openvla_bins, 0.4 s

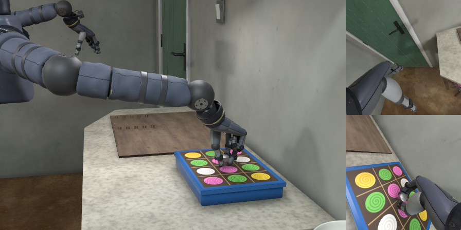R 140 120 1084, 6 97 24, 74 -20 64, 11, tips 15 31 124, 24 59 126, 6 56 124, -10 43 56, -22 42 51. L -394 -293 1895, 1 97 24, -68 18 -71, 96, tips 15 12 123, 21 -106 124, 4 -106 125, -13 -107 122, -28 -104 102. Base. Camera 436, 0 -97 -24

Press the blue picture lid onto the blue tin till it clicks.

128 119 126 128 128 128 0 128 128 128 128 128 128 128 128 128 128 128 128 128 128 128 128 128 128 128 128 128 255 128 128 128 128 128 128 128 128 128 128 128 128 128 128 128 128 128 128
